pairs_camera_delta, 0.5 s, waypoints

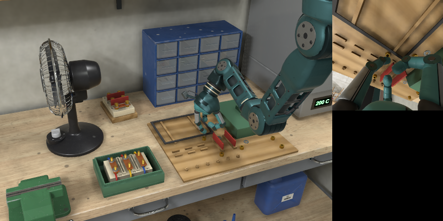R 143 72 1363, -2 85 53, 89 -23 40, 10, tips 0 0 153, 17 10 112, -17 10 113. Base. Camera 833, 2 -85 -53

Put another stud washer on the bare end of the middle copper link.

position x=+0 y=+12 z=+7 thumb thumb_x=+0 thumb_y=+0 thumb_z=+0 index index_x=+0 index_y=+0 index_z=+0 middle middle_x=+0 middle_y=+0 middle_z=+0 | base forward=+0 left=+0 turn_left=+0.0
